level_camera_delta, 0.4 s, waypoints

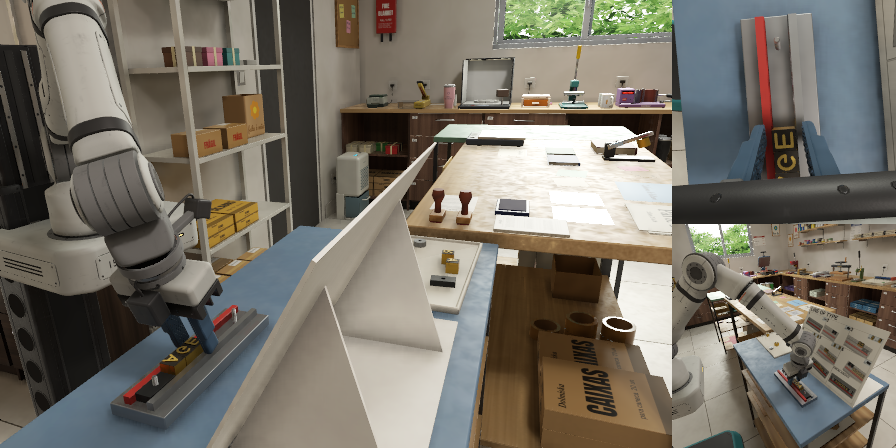R -189 321 525, 12 94 32, 94 0 -35, 34. Base. Camera 364, -1 31 95, 100 3 0

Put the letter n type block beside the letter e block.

R509479511499504501503 B500500500
